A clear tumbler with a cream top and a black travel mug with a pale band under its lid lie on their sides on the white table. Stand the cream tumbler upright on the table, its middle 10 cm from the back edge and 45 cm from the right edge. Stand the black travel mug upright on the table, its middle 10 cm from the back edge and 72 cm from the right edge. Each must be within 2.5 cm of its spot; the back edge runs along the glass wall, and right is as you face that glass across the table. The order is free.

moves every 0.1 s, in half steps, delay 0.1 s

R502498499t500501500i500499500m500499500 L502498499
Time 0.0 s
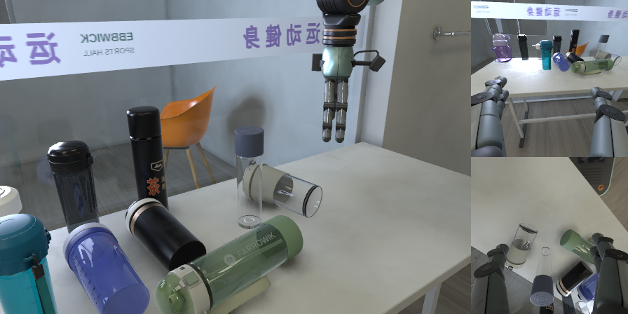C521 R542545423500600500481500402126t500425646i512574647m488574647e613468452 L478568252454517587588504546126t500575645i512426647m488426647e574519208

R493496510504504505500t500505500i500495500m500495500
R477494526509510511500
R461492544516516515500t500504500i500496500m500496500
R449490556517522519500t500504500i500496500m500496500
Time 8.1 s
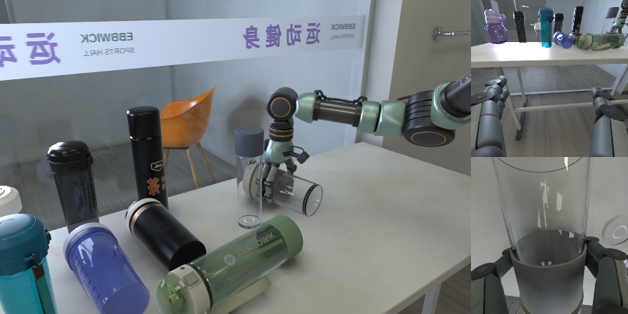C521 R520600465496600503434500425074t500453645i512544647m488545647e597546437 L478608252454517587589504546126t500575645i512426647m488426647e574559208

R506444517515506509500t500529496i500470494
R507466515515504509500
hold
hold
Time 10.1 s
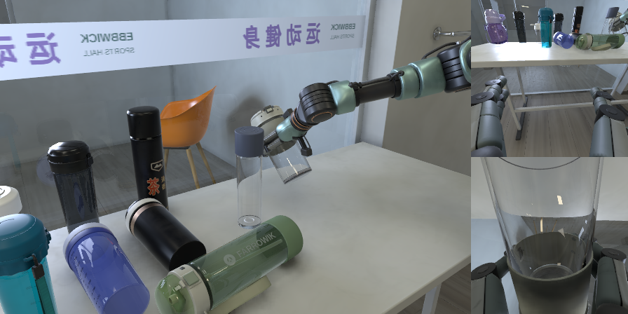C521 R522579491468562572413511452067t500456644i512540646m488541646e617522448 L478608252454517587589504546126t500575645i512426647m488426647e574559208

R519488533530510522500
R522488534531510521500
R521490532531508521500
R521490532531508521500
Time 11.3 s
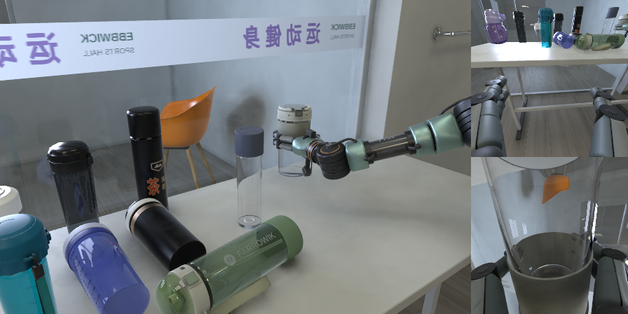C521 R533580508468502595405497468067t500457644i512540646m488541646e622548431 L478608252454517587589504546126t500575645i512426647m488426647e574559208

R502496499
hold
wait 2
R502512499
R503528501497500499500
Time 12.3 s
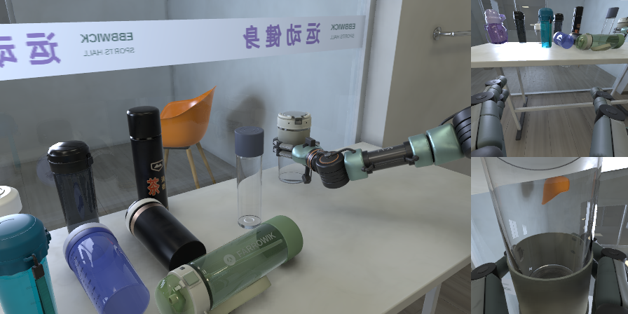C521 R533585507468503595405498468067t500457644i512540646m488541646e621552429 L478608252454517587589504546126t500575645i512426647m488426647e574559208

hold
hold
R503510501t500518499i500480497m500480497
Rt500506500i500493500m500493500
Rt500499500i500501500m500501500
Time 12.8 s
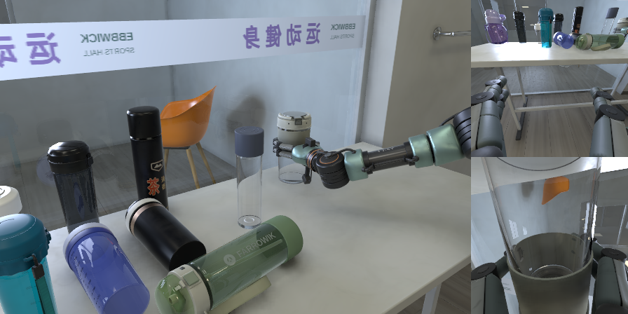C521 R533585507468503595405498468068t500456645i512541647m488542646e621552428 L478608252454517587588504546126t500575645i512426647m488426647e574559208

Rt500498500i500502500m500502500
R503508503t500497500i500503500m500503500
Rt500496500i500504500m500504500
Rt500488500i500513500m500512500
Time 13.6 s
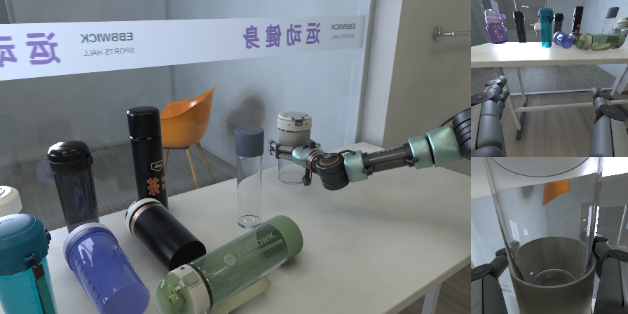C521 R533586508467504594405498468109t500437645i512563647m488563647e621552428 L478608252454517587589504546126t500575645i512426647m488426647e574559208

hold
Rt500500499
Rt500501500
Rt500501500
Rt500500501
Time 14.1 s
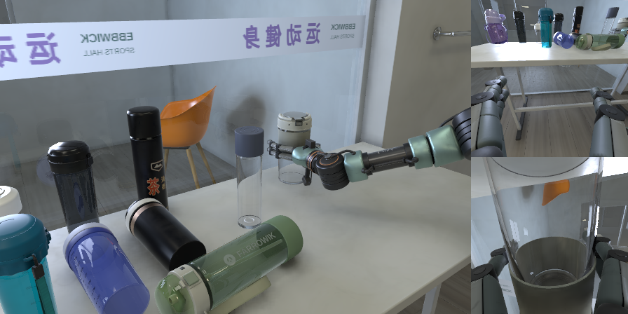C521 R533586508468504595405498468111t500435646i512564647m488564647e621552428 L478608252454517587589504546126t500575645i512426647m488426647e574559208

hold
Rt500499500
hold
R503496497
R511490475
R519482450
R523468424495502498500
R520456412489506496500
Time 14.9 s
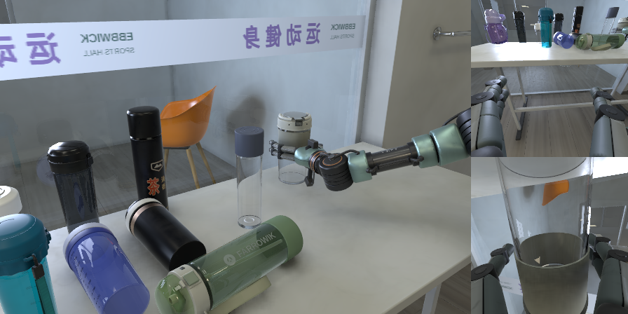C521 R535585503467504594405498468112t500434645i512564647m488564647e624551428 L478608252454517587589504546126t500575645i512426647m488426647e574559208

R505452414479508492500
R492454425471510489500
R476452436466508487500
R465448446465506485500
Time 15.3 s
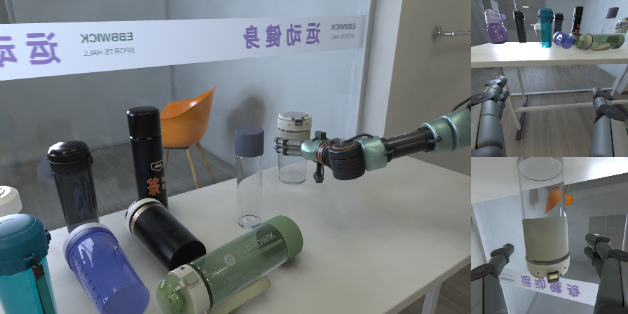C521 R536576484474522594404499473112t500434645i512564647m488564647e627542435 L478608252454517587589504546126t500575645i512426647m488426647e574559208

R454442457465504485500
R448438467464502488500
R444436477464498488500
R440438483464494488500
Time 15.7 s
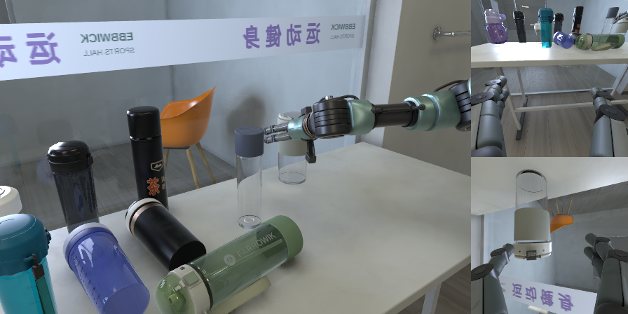C521 R526564476479547586403502475112t500434645i512564647m488564647e615539440 L478608252454517587589504546126t500575645i512426647m488426647e574559208

R434444486465490490500
R431452487465488491500
R427464485466484493500
R420470479467480495500
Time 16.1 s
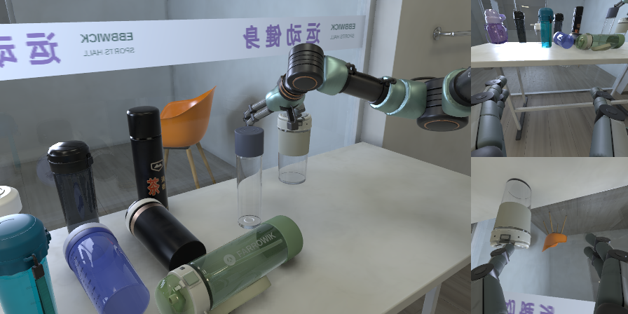C521 R514555473478566572405502469112t500434645i512564647m488564647e602542440 L478608252454517587588504546126t500575645i512426647m488426647e574559208

R413482467468480497500
R410492457470480496500
R410504446472480495500
R414510440473482494500
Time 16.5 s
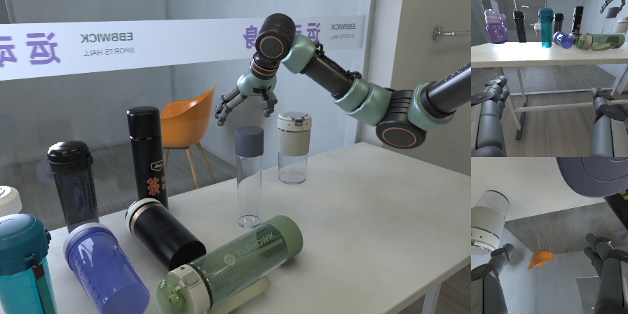C521 R494552465472583548411496455112t500434645i512564647m488564647e573547429 L478608252454517587588504546126t500575645i512426647m488426647e574559208

R419518431474484492500
R424522429476486491500
R427526426476486491500
R431530421478488490500
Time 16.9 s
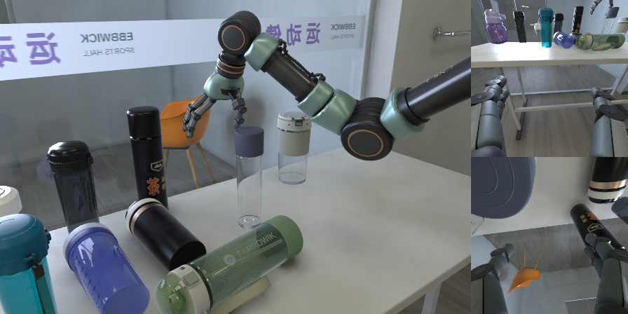C521 R478556452473591531416493447112t500434645i512564647m488564647e558547419 L478608252454517587588504546126t500575645i512426647m488426647e574559208

R440534420478490490500
R447538416477490488500
R454542413477490488500
R462544412477492488500
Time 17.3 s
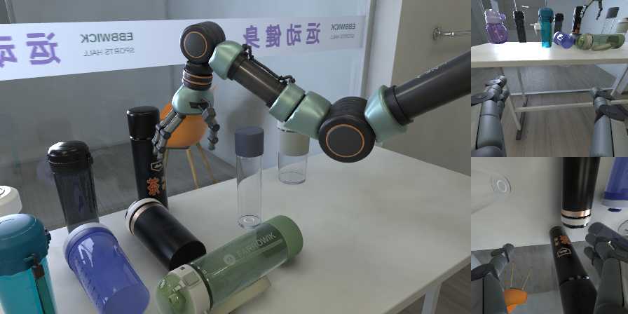C521 R463565433480597511420490441112t500434645i512564647m488564647e543542404 L478608252454517587588504546126t500575645i512426647m488426647e574559208

R470548415479494488500
R475552421482494489500
R485556443488496492500
R492554468492498497500
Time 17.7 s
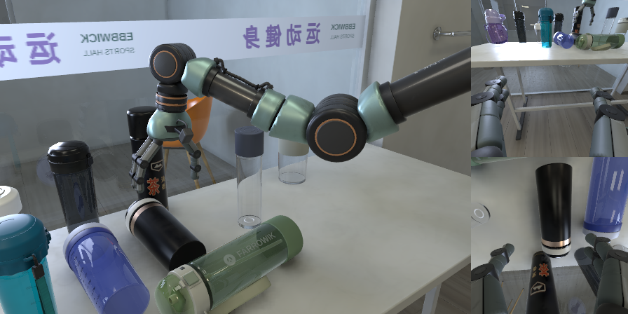C521 R457575415488599497422489439112t500434645i512564647m488564647e538539396 L478608252454517587588504546126t500575645i512426647m488426647e574559208

R499536487
hold
hold
hold
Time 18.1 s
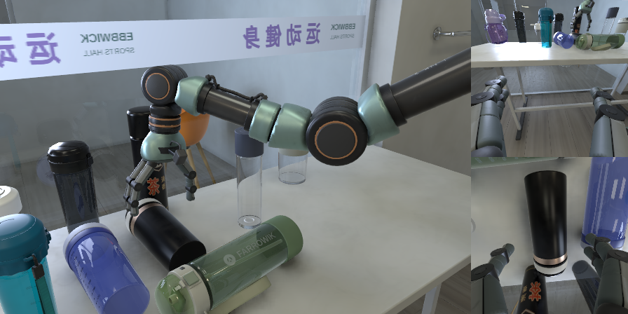C521 R456582412489599494422488439112t500434645i512564647m488564647e538540395 L478608252454517587589504546126t500575645i512426647m488426647e574559208

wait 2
R503498503
hold
R503498503
hold
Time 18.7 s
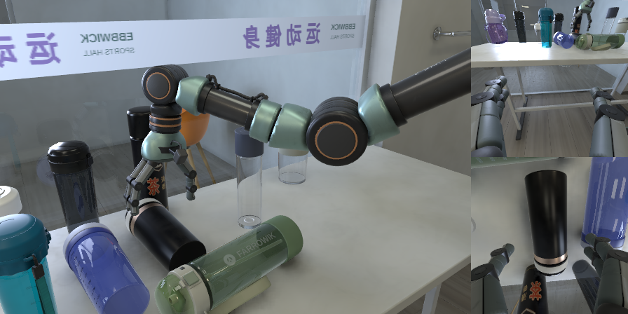C521 R456582413489599494422488439112t500434645i512564647m488564647e538540396 L478608252454517587589504546126t500575645i512426647m488426647e574559208

hold
R499530498
R497564497
R496584495
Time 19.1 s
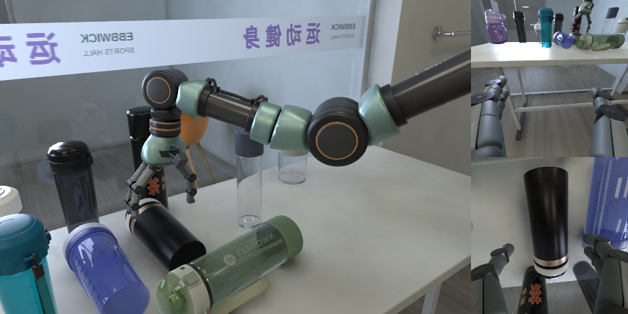C521 R456586413489599494422488439112t500434645i512564647m488564647e538540396 L478608252454517587589504546126t500575645i512426647m488426647e574559208

R494584496
R494566496
R497548497
R499524498
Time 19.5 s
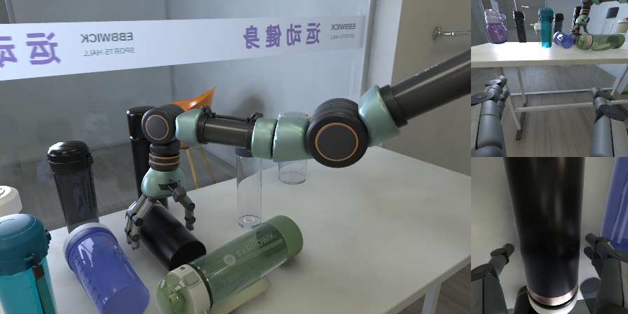C521 R454603412489599494422488439112t500434645i512564647m488564647e537540394 L478608252454517587589504546126t500575645i512426647m488426647e574559208

hold
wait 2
Rt500505500i500497500m500496500
Rt500513500i500489500m500488500
hold
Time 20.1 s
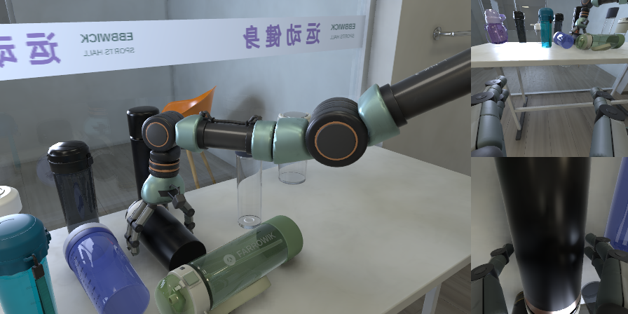C521 R454604412489599494422488439108t500437646i512563647m488562647e537540394 L478608252454517587589504546126t500575645i512426647m488426647e574559208

Rt500509500i500489500m500488500
Rt500505500i500489500m500488500
Rt500504500i500489500m500488500
Rt500505500i500489500m500488500
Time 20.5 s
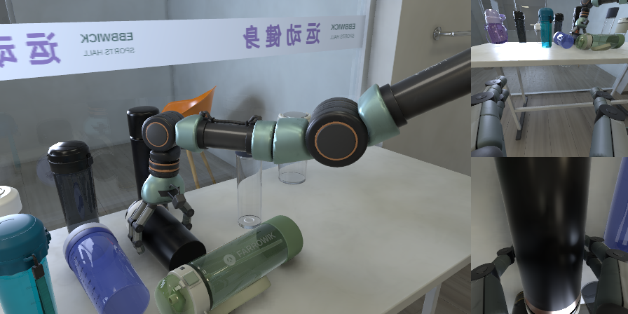C521 R454604412489599494422488439083t500448646i512549647m488547647e537540394 L478608252454517587589504546126t500575645i512426647m488426647e574559208

Rt500507500i500489500m500501500
Rt500502501i500498500m500497500
Rt500514500i500490499m500487499
Rt500526497i500480497m500476497
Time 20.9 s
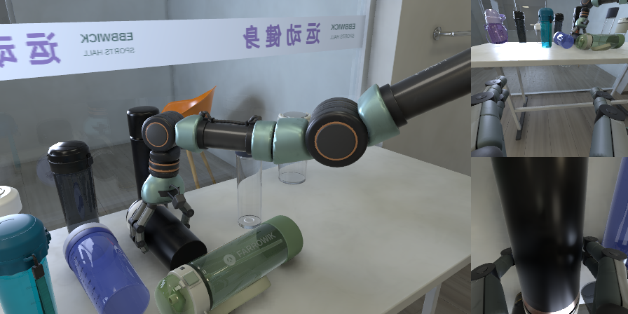C521 R454604412489599494422488439077t500450646i512543647m488545647e537540394 L478608252454517587589504546126t500575645i512426647m488426647e574559208

Rt500531496i500476496m500474496
R503492501t500532495i500473495m500471495
R502470499i500472495
R499444498502498504500t500530495m500470494
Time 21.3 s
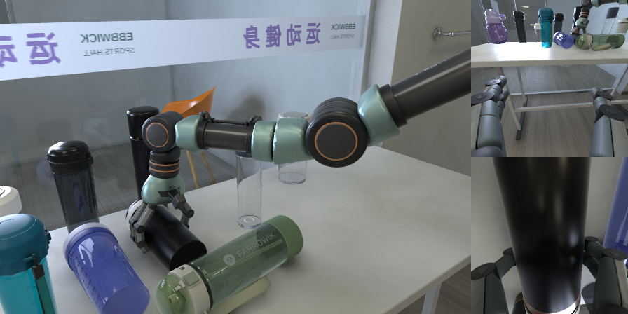C521 R454604412489599494422488439073t500453645i512543647m488544647e538540394 L478608252454517587589504546126t500575645i512426647m488426647e574559208

R499434494506494508500
R501438493509492511500
R501460493508494507500
R501482497503498503500
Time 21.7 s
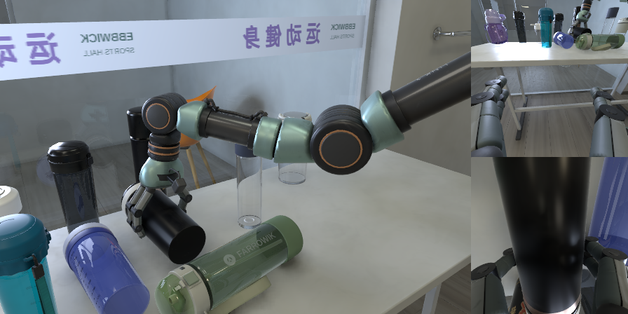C521 R454593411485599498425487436073t500453645i512543647m488544647e540544393 L478608252454517587589504546126t500575645i512426647m488426647e574559208

R503496501
hold
R505492502501500502500
R512472501507500510500
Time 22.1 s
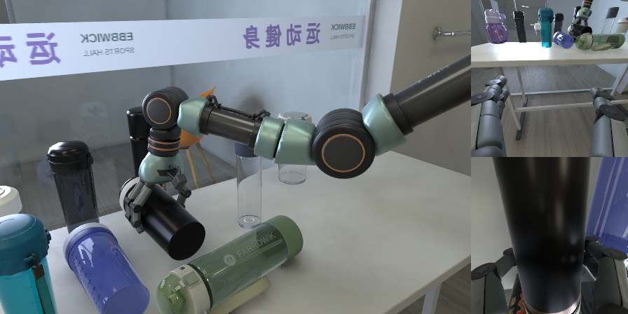C521 R453591410483599499425487435073t500453645i512543647m488544647e540544392 L477608252454517587589504546126t500575645i512426647m488426647e574559208

R521450504514498520500
R532434503517496528500
R538426507518496531500
R538420511519498533500
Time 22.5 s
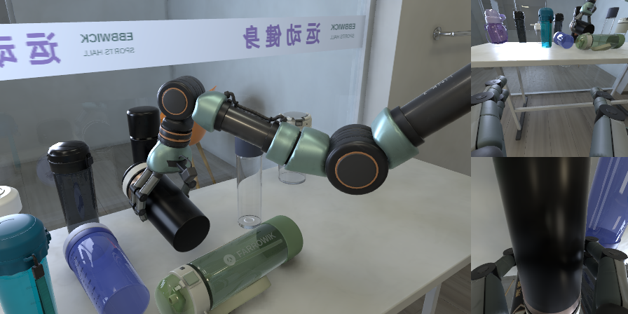C521 R457583411472596506428483432073t500453645i512543647m488544647e547552391 L478608252454517587589504546126t500575645i512426647m488426647e574559208

R536420517520498535500
R532418523522498534500
R530418528522496534500
R525418537521496532500
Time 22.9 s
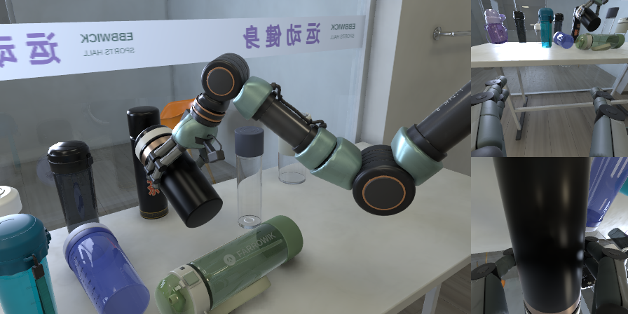C521 R464564415447582521435476428073t500453645i512543647m488544647e561562393 L478608252454517587589504546126t500575645i512426647m488426647e574559208

R521422546521496532500
R514422555521496532500
R510426561521496532500
R506430567523496531500
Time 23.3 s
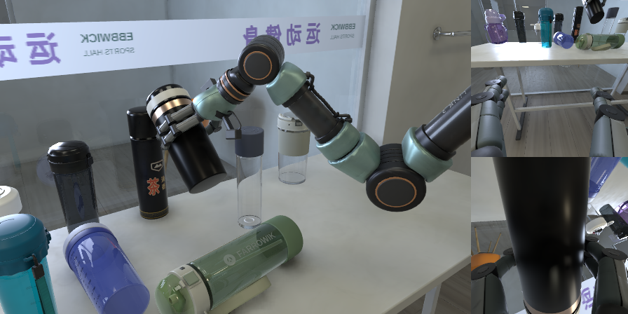C521 R467548425429564530443474422073t500453645i512543647m488544647e570563405 L478608252454517587589504546126t500575645i512426647m488426647e574559208

R504436573524494533500
R505440579524494533500
R509444584523492531500
R515450592524492529500
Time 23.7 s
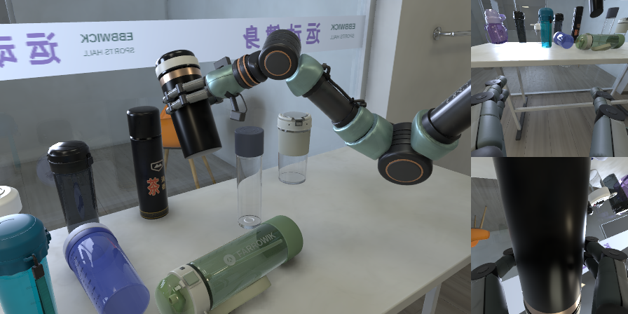C521 R467535441416540536452476416073t500453645i512543647m488544647e584555425 L478608252454517587589504546126t500575645i512426647m488426647e574559208

R521456600527490530500
R527476598528488527500
R527494593528482523500
R524530573523476518500
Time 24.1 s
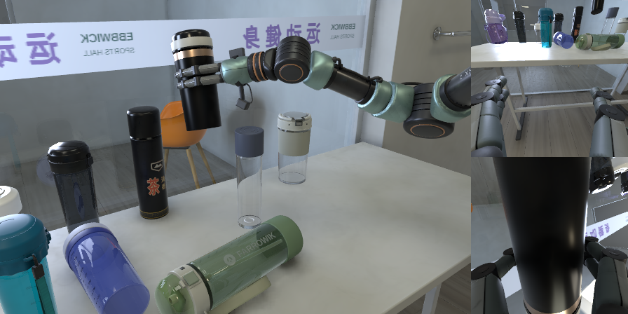C521 R471529461407517534463484408073t500453645i512543647m488544647e604535444 L478608252454517587589504546126t500575645i512426647m488426647e574559208

R521562552520472515500
R518594529517472512500
R517606514512472512500
R513612501509472511500
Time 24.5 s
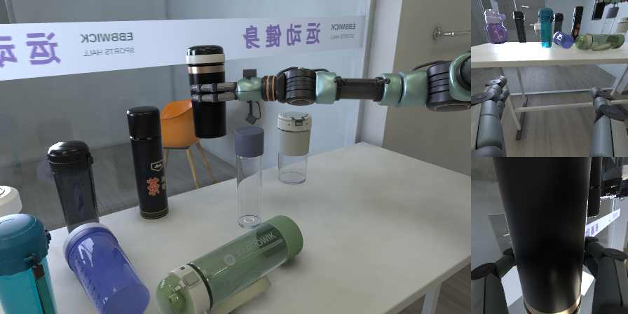C521 R474540470402505519480493402073t500453645i512543647m488544647e610534444 L478608252454517587589504546126t500575645i512426647m488426647e574559208

R511610491510470508500
R506608480509466505500
R503598472506468499500
R501584473503474497500
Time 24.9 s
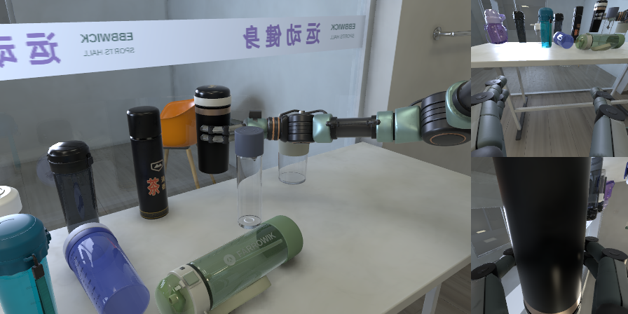C521 R476566469400498495505499400073t500454645i512543647m488544647e601551433 L478608252454517587589504546126t500575645i512426647m488426647e574559208

R502568479500482496500
R503538488
hold
hold
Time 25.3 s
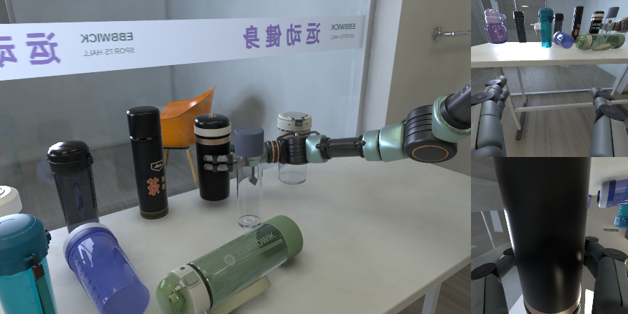C521 R476579465401500485515500401073t500454645i512543647m488544647e595554429 L478608252454517587588504546126t500575645i512426647m488426647e574559208

hold
hold
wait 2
R501494497
hold
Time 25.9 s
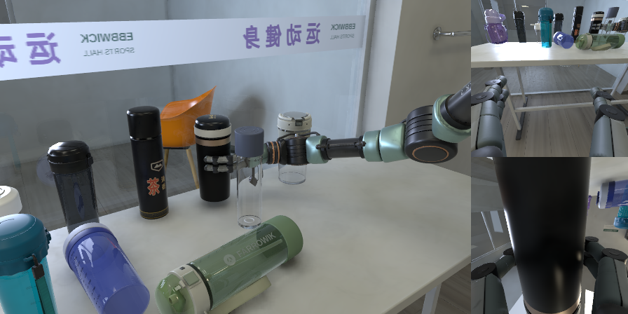C521 R476579465401500485515500401073t500454645i512543647m488544647e595554429 L478608252454517587589504546126t500575645i512426647m488426647e574559208

hold
hold
R502514499502500499500
R500528500503498497500
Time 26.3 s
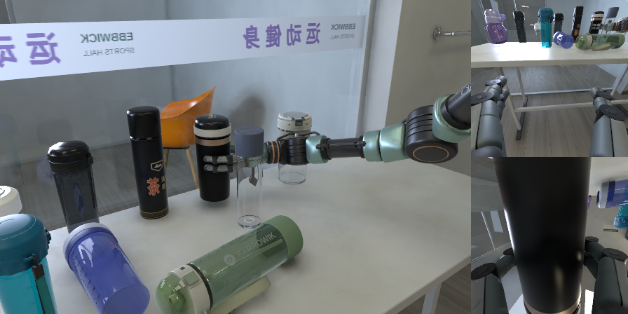C521 R476580465401501485515500401073t500454645i512543647m488544647e595554429 L478608252454517587589504546126t500575645i512426647m488426647e574559208

R499530498
R499518498
hold
R504502498
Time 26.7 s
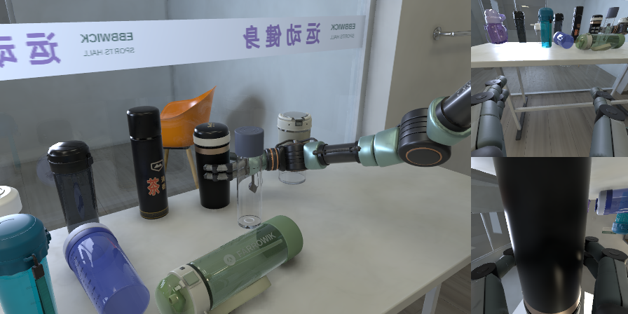C521 R475584465401502484516501401073t500454645i512543647m488544647e591555428 L478608252454517587589504546126t500575645i512426647m488426647e574559208

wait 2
R502504499t500523498i500479497m500477497
Rt500508500i500493500m500492500
Rt500499500i500501500m500501500
Rt500498500i500502500m500502500
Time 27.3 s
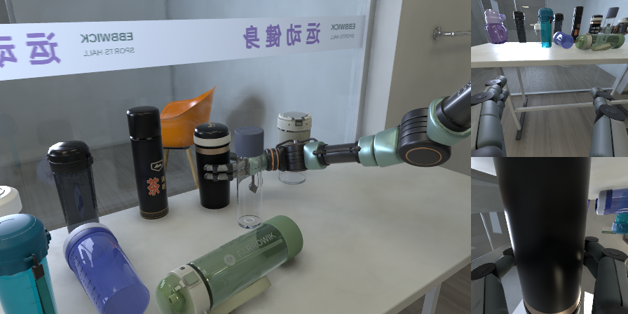C521 R476584465401502484516501401074t500452645i512544647m488544647e591555428 L478608252454517587589504546126t500575645i512426647m488426647e574559208

Rt500497500i500503500m500503500
Rt500497500i500504500m500504500
Rt500489500i500513500m500512500
Rt500484500i500517500m500516500
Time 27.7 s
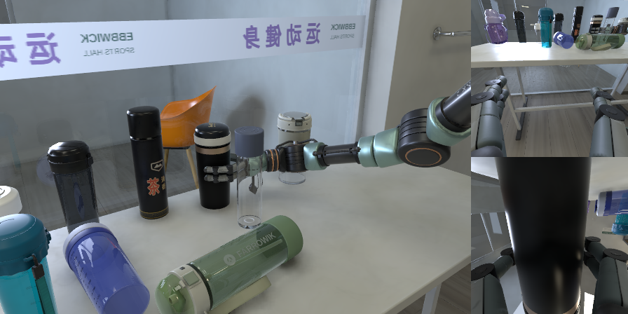C521 R476585465401502484516501401082t500448645i512547647m488548647e591555428 L478608252454517587589504546126t500575645i512426647m488426647e574559208

R502496499t500487500
Rt500494500i500507499
hold
Rt500501500
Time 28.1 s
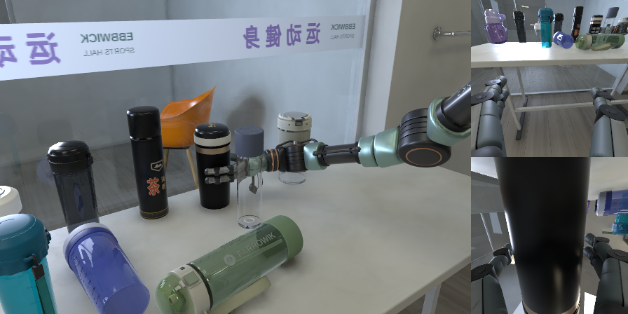C521 R476585465401502484516501401110t500435645i512562647m488562647e591555428 L478608252454517587589504546126t500575645i512426647m488426647e574559208

hold
hold
R506496499
R528490505
R556484512500502500500
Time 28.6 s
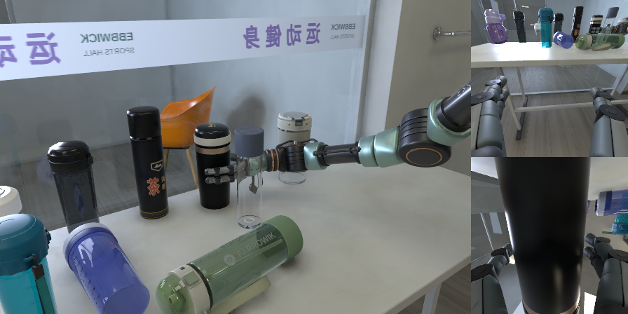C521 R476585465401502484516501401110t500436645i512563647m488563647e594555428 L478608252454517587589504546126t500575645i512426647m488426647e574559208

R579478524506508499500
R587476531512516497500
R577490529517520490500
R565508517522522486500
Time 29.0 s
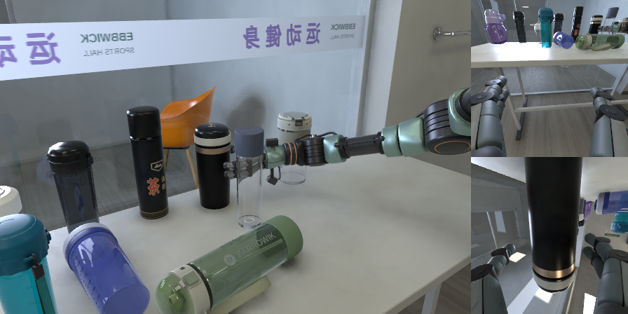C521 R490581469401504490510505401110t500436645i512563647m488563647e609549434 L478608252454517587589504546126t500575645i512426647m488426647e574559208

R566528505530518489500
R572538494532508494500
R569532487525492493500
R557516481515478489500
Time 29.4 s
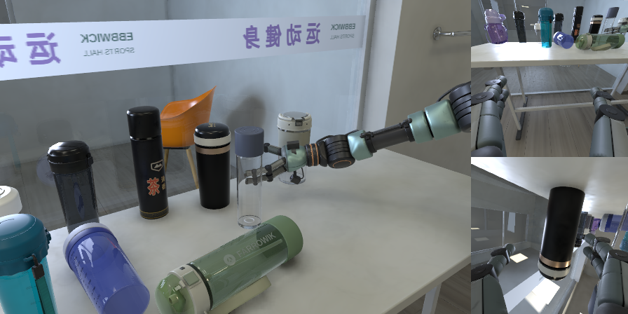C521 R505587471401513503500525403110t500436645i512563647m488563647e625538438 L478608252454517587589504546126t500575645i512426647m488426647e574559208

R546498470499470492500
R537488461484468498500
R531482447476470504500
R527480433473472508500
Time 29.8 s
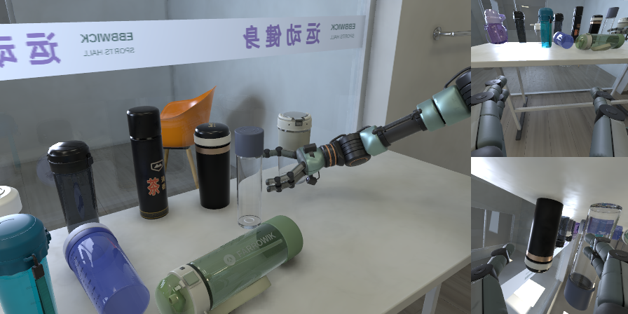C521 R514588464403517482521522405110t500436645i512563647m488563647e627531442 L478608252454517587589504546126t500575645i512426647m488426647e574559208

R523478424473472508500
R520478427475474507500
R518478437477476508500
R514482450483482506500
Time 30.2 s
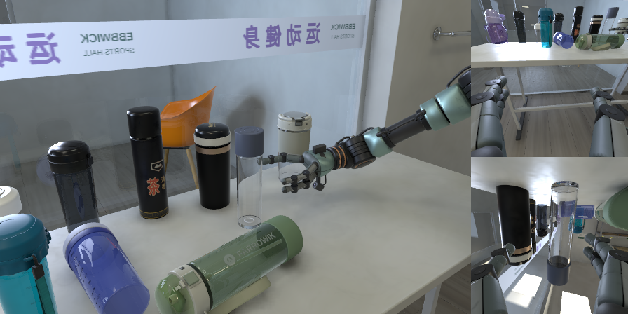C521 R519583449408507462538505408110t500436645i512563647m488563647e628531441 L478608252454517587589504546126t500575645i512426647m488426647e574559208

R508490470491488504500
R505494487496496502500
hold
hold
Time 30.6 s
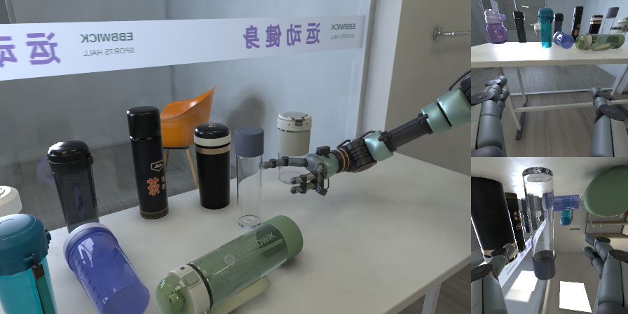C521 R520582443410502456544500410110t500436645i512563647m488563647e629532441 L478608252454517587589504546126t500575645i512426647m488426647e574559208

hold
hold
hold
hold
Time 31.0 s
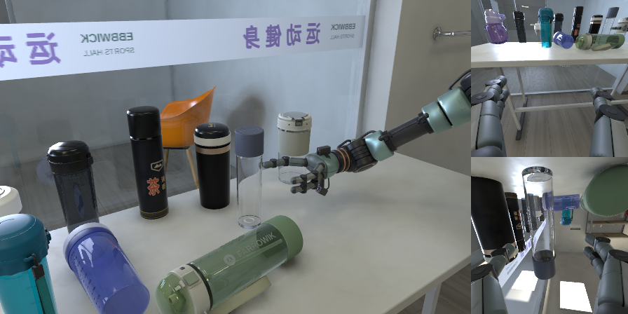C521 R520582443410502456544501410110t500436645i512563647m488563647e629532441 L478608252454517587589504546126t500575645i512426647m488426647e574559208

hold
hold
hold
hold
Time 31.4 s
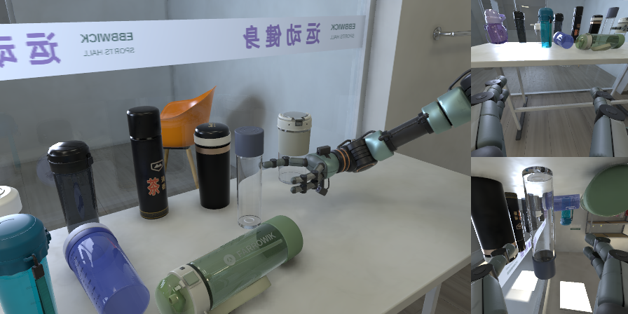C521 R520582443410502456544501410110t500436645i512563647m488563647e629532441 L478608252454517587589504546126t500575645i512426647m488426647e574559208

done
